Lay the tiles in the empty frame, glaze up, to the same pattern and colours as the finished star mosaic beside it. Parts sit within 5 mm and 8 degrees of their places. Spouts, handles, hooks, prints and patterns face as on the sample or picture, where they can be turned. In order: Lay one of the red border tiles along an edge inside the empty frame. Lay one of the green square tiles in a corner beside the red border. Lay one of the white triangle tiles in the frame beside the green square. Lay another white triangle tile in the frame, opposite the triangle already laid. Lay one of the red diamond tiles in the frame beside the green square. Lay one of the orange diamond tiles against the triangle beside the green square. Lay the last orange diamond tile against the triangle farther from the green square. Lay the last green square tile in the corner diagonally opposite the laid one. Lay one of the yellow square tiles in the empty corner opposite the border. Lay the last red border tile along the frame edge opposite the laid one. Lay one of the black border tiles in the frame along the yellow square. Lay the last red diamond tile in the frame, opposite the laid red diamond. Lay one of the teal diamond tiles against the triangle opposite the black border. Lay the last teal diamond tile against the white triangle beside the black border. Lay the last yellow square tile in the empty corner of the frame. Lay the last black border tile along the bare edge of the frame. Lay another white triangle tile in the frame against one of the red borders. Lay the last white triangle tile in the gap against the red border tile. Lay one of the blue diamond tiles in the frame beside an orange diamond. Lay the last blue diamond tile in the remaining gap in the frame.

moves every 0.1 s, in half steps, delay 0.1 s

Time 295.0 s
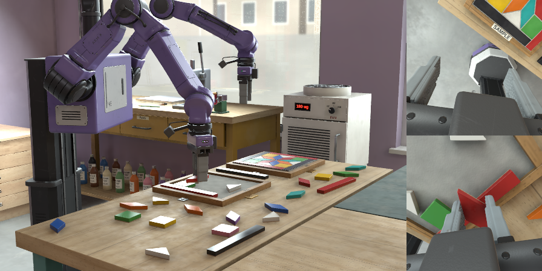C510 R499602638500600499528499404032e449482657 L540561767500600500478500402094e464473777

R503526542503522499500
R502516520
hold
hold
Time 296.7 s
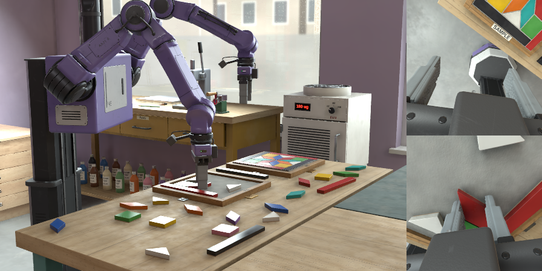C510 R499611648500600500513500401032e454487663 L540561767500600500478500402094e464472777

R500500500500500500506
hold
hold
R500496500
R498480499
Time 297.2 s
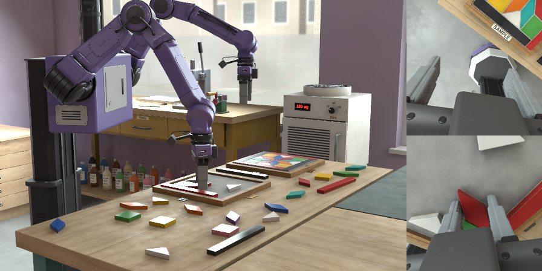C510 R499611648500600500513500401038e454487663 L540561767500600500478500402094e464472777

R491462495
R471450475
R446448451500502500507
R417460424499504502500
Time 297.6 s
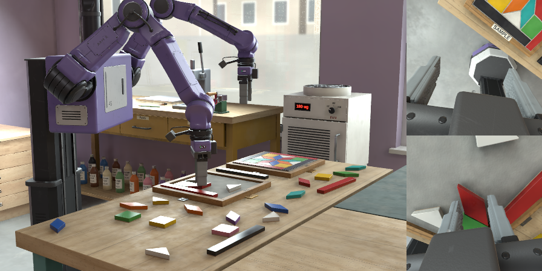C510 R498607647500600500513500401038e451484663 L540561767500600500478500402094e464472777

R399476408500506500500
R387490397499506502500
R384498394500506500500
R382500393499506502500
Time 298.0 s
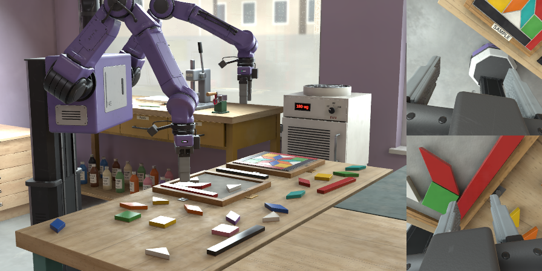C510 R485602634501600500511500401045e443477655 L540561767500600500478500402094e464472777

R381502395499506502500e451484430
R388510399499508502500e457492432
R397520407e465502430
R420532428499506502500e481512435
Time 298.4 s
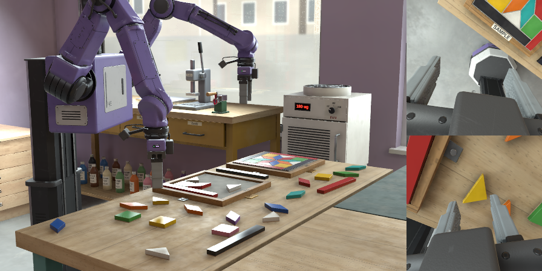C510 R467602618500600500508500400045e435473643 L540561767500600500478500402094e464472777

R442538449499506502500e495520446
R467532470e505518465
Re506512483
hold
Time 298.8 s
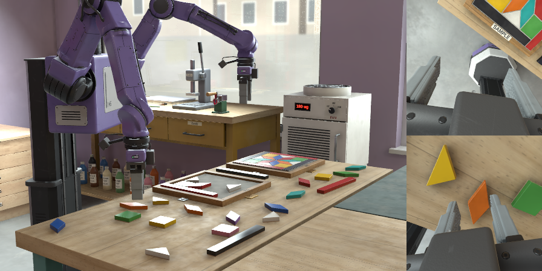C510 R456607608500600500504500400045e433476634 L540561767500600500478500402094e464473777

hold
hold
hold
R498516499
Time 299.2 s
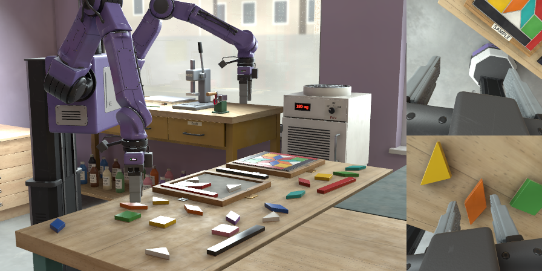C510 R456608607500600500504500400045e433476633 L540561767500600500478500402094e464472777

R498530499
R498534499
R500530500
R500518500
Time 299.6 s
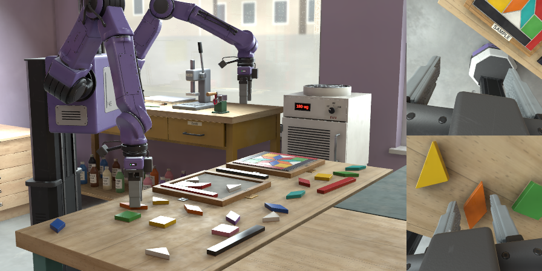C510 R455612607500600500504500400045e435478631 L540561767500600500478500402094e464472777

R500510500
hold
R500500500500500500483
hold
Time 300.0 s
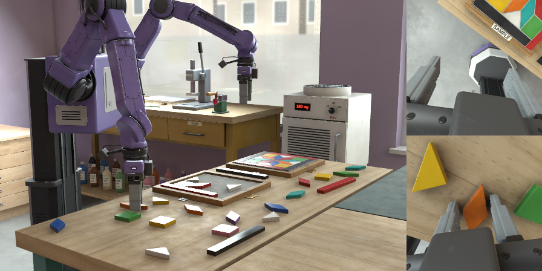C510 R455614607500600500504500400044e436480629 L540561767500600500478500402094e464472777

hold
hold
R500500500500500500495
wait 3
Re486500484
Re476500474
Re467500466
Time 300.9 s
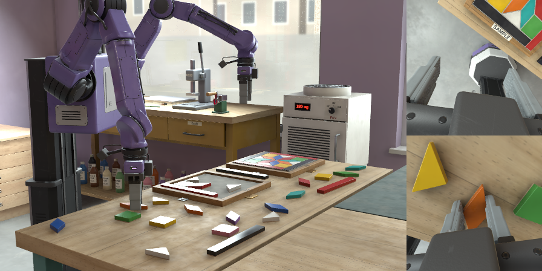C510 R455614607500600500504500400033e436480629 L540561767500600500478500402094e464472777

Re465502465
Re465502465
Re463504464
Re463506461
